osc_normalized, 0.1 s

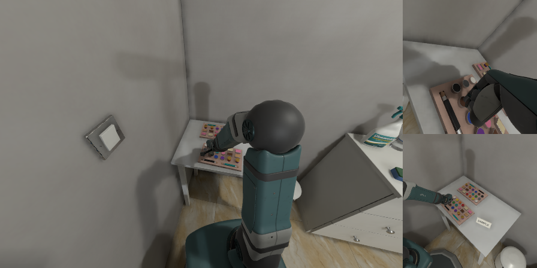R 525 28 41, 0 0 -100, 100 3 0, 0, tips 21 44 80, 17 51 125, 7 43 75. Base. Camera 23 160 686, 72 -11 -68, -15 -99 0

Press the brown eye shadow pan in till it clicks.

[0.000, 0.000, -0.048, 0.000, 0.000, 0.000, 1.00, 0.000, 0.000, 0.000, 0.003, -0.008, -0.001, 0.000, 0.000, 0.000, 0.000, 0.000, 0.000]
